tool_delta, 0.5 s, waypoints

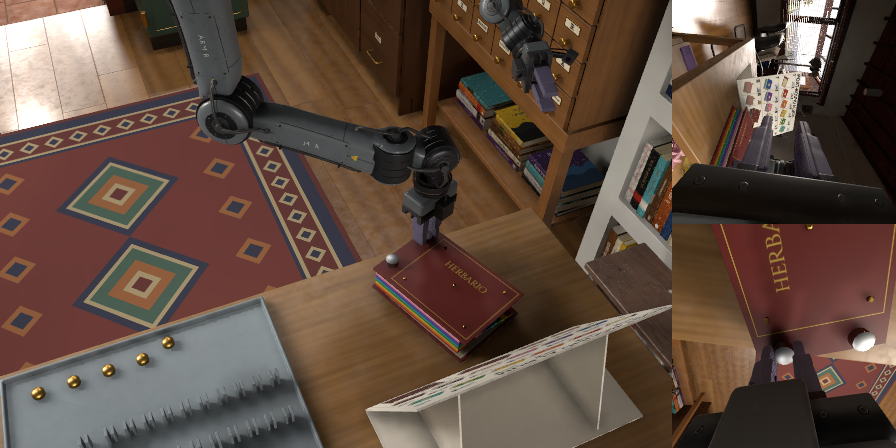R 156 1003 903, 0 100 0, -76 0 -65, 24. L 407 855 1124, 9 8 -99, -9 -99 -9, 29. Base. Camera 1081, -1 73 68, 100 2 0

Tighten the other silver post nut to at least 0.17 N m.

R499500500500500628494 L500500500500500500500 B500500500
